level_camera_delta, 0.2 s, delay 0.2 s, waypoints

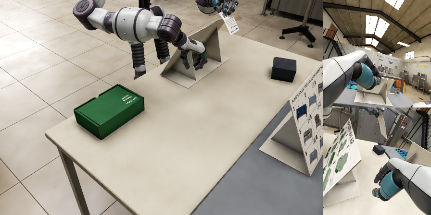R 138 654 1112, 0 99 17, 99 -3 16, 18, tips 21 38 153, 30 77 155, 6 77 155. L 289 460 1266, -4 35 -94, -71 65 27, 0, tips 21 -51 152, 30 -64 154, 6 -73 153. Base. Camera 1618, 0 63 77, 100 0 0

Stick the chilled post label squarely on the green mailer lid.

R501501500500500500499t500500499i500500500m500500500 L500500500500500500500t504488496i499512495m500502499 B493448501
